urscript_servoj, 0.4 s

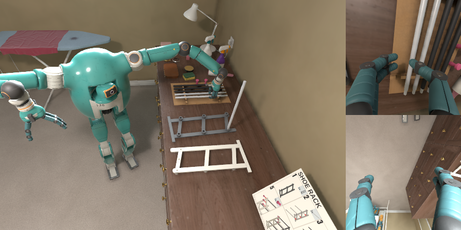R joints 111 97 -71 112 118 -94 -45, 395 -313 352, 11 13 -99, 2 99 14, 126, tips 0 -75 146, 12 74 147, -12 74 147. L joints 68 101 -99 57 -58 75 128, 252 734 79, -24 -3 -97, -94 26 22, 24, tips 0 21 145, 12 -20 147, -12 -20 146. Torso joints 468. Base. Camera 1172 -114 1105, -60 35 -72, 46 89 4
servoj([1.9290, 1.6907, -1.2308, 1.9524, 2.0533, -1.6479, -0.7770]) # right
rq_move(0) # right
set_thumb([0.000, -0.075, 0.146]) # right
set_index([0.012, 0.074, 0.147]) # right
set_middle([-0.012, 0.074, 0.147]) # right
servoj([1.1845, 1.7616, -1.7229, 0.9954, -1.0148, 1.3105, 2.2412]) # left
rq_move(207) # left
set_thumb([0.000, 0.021, 0.145]) # left
set_index([0.012, -0.020, 0.147]) # left
set_middle([-0.012, -0.020, 0.146]) # left
set_torso([0.468])
set_base([0.000, 0.000, 0.0000])

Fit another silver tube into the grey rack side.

servoj([1.1966, 1.7808, -1.7437, 1.1045, -1.2140, 1.2629, 2.2918]) # left
set_index([0.012, -0.019, 0.147]) # left
set_base([0.000, 0.000, -0.0001])
